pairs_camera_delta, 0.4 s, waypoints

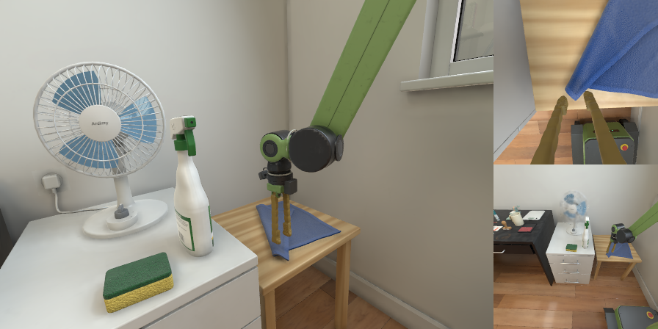R 100 199 634, 7 97 24, 72 -22 66, 34. Camera 422, -6 -97 -23

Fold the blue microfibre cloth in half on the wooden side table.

position x=-1 y=+2 z=-8 rotation rx=-0.3 ry=+0.3 rz=+0.1
